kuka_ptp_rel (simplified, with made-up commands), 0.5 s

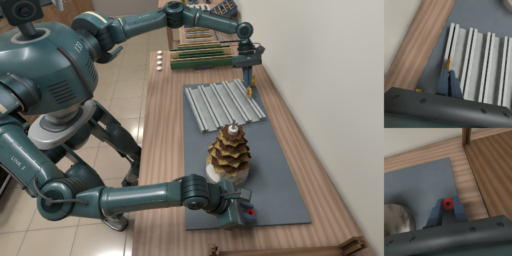R joints 66 17 -57 51 -125 48 1, 741 -117 41, 65 31 -70, 44 -90 1, 23. L joints 98 52 -109 53 125 -67 -60, 611 406 88, 28 -36 -89, -80 -59 -1, 3. Torso joints 334. Base. Camera 701 -381 635, -29 62 -73, 92 39 -4

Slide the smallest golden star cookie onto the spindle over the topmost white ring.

R: PTP_REL {A1 3.19, A2 9.69, A3 2.71, A4 20.30, A5 8.71, A6 12.98, A7 -2.57}
R: GRIP(20.3)
L: PTP_REL {A1 9.76, A2 6.63, A3 -2.33, A4 25.19, A5 -15.77, A6 14.35, A7 13.58}
L: GRIP(6.1)
